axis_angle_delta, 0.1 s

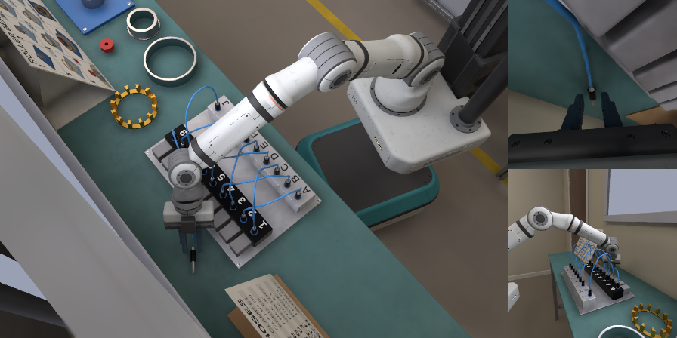R 769 237 33, 19 53 -83, -94 33 0, 25. Base. Camera 760 547 1195, -16 -35 -92, -93 37 2

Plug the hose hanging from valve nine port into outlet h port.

position: 0.3 0.9 -1.6; rotation: -0.57 -0.45 -0.69 0.2
